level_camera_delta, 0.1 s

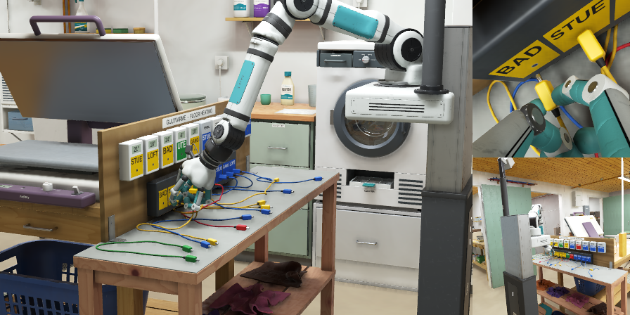R -167 502 2070, -58 78 22, 73 62 -28, 39, tips 0 28 100, 11 -1 142, 16 22 108, -16 22 108, -13 -1 143. Base. Camera 562, 0 18 98, 100 0 0

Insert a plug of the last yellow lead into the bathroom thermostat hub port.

R499500500500500500499t500500500i485501490m500500500r500500499l516501489 B500500500
